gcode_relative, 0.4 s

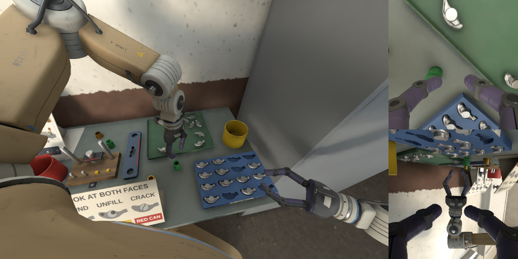R 340 -93 948, 8 98 -17, -100 9 0, 28, tips 0 -23 146, 0 22 147. L 351 222 892, 0 -1 -100, 99 -11 0, 27, tips 0 22 146, 0 -22 147. Base. Head 25 47. Camera 95 32 1348, 62 29 -73, 42 -91 0

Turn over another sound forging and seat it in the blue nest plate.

T1 G91 G1 X-0.1 Y1.3 Z0.2 A0.0 B0.0 C0.0 S27.4
T2 G91 G1 X7.6 Y66.5 Z-11.9 A0.2 B0.2 C3.5 S27.4
